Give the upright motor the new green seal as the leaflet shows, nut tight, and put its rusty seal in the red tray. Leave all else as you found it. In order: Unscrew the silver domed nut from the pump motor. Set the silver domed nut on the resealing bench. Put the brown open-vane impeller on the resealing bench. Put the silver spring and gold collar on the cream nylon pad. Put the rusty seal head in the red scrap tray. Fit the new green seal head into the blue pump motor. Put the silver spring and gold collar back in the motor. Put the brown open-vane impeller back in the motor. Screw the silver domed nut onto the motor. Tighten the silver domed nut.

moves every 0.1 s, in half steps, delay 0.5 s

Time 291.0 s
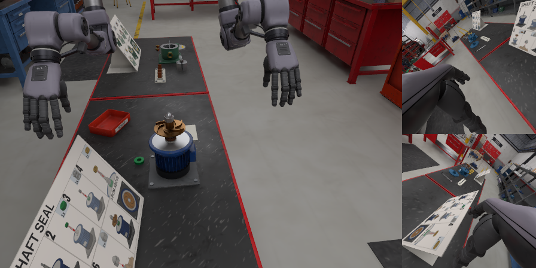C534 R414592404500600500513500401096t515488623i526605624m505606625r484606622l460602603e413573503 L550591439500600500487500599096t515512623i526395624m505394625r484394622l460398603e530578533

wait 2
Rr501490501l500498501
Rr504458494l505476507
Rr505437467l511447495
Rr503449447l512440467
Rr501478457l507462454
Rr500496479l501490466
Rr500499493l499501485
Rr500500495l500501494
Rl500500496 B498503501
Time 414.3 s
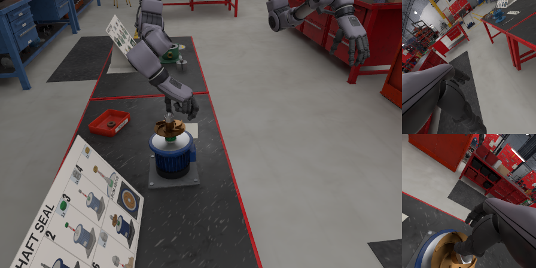C534 R484620458499600501600501495048t522512625i523575625m505575626r489540566l473538559e452569534 L627591511500600500467500595096t515512623i526395624m505394625r484394622l460398603e588578599

R465504532t501486502
R482504522t503491501
Rt503499500
Rt503502500
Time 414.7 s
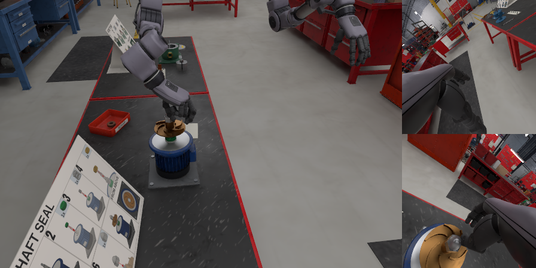C534 R482619450500600500600500495028t518531623i523575625m505575626r489540566l473538559e451565528 L628591510500600500467500595096t515512623i526395624m505394625r484394622l460398603e588578599

Rt502503500
R499500502t501503500i500499500m500498500
R500498500500502500500t501505500i500495500m500494500
R500500500500506500500t500508500i499492500m500491500
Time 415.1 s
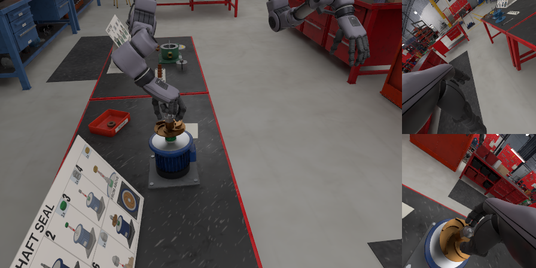C534 R473620456499600500600501495043t512517625i523575625m505575626r489540566l473538559e444568533 L627591511500600500467500595096t515512623i526395624m505394625r484394622l460398603e588578599

R500500500500508500500t500510500i499490500m500489500
R500500500500508500500t500511500i499489500m500494500
R498500499500510500500t500505500i500495500m500500499
R498500501500514500500t501509497i500497498m500494497
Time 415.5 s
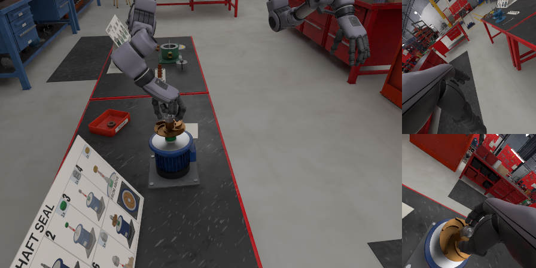C534 R473619455499600500600501495041t515519625i523574625m505574626r489540566l473538559e444568533 L627591510500600500467500595096t515512623i526395624m505394625r484394622l460398603e588578599

R499502502500526500500t503527489i499487495m500484493r500500497l500500498
R500502500500540500500t506541479i498479491m500477489
R500500500500564500500t507543477i498477490m500476488r500500497l500500497
R501500502500584500500t507543476i498476490m500476488r500500497
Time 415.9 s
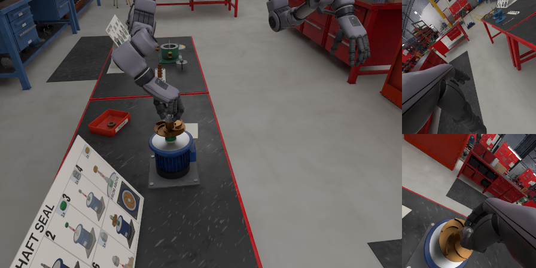C534 R474619455500600500600500490023t515527625i522565626m505566627r489540566l473538559e443568534 L627591510500600500467500595096t515512623i526395624m505394625r484394622l460398603e588578599

R502500501499598502500t508543476l500500498
R502500501499608502500r500500497l500500498
R502500501499612502500r500500497l500500498
R501500498499614502500
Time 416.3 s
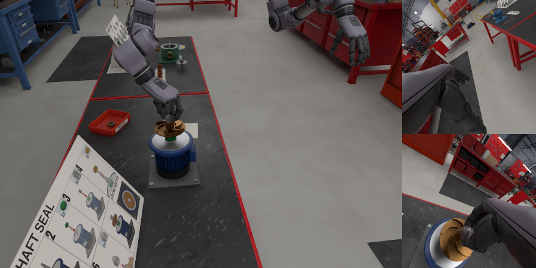C534 R473619455500600501596501472020t514530624i522565625m505565625r489540564l473538558e442571539 L627591510500600500467500595096t515512623i526395624m505394625r484394622l460398603e588578599

R501500498499612504500t514542476m500475487r500501497l500501498
R499500498499614504500
R498500499499616504500t519542476l500501498
R498498499499612502500t521542476r500501499
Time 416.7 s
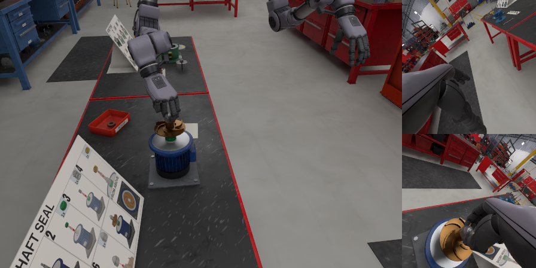C534 R474619456500600501558501419018t510531623i522564625m505565625r489540561l473538555e446578553 L627591511500600500467500595096t515512623i526395624m505394625r484394622l460398603e588578599

R498500501500462500500
Rt527543476m500474487r500501499l500501499
Rt526544474m500477488
Rt520544474i498476490r500501500l500501499
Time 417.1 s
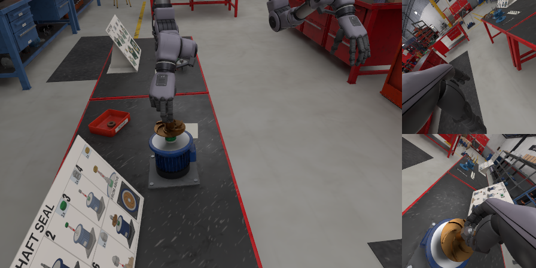C534 R474620455501600500482501402017t504532622i522562624m505565625r488541557l473538553e464581559 L628591510500600500467500595096t515512623i526395624m505394625r484394622l460398603e588578599

hold
R502500499500500500500
hold
Rt519544475m500478489
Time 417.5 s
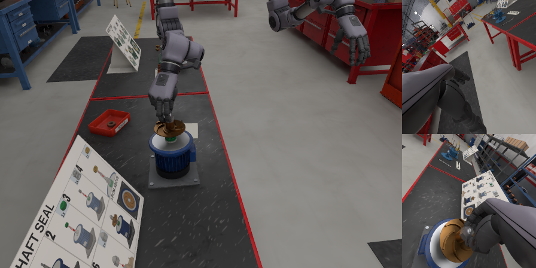C534 R474620455501600500473500404017t508531623i522563625m505563625r488542556l472539551e466581558 L627591510500600500468500595096t515512623i526395624m505394625r484394622l460398603e588578598

hold
Rt514531487i498483494m500485493
Rt503508498i500496499m500497499
Rt499500500i500501500m500501500
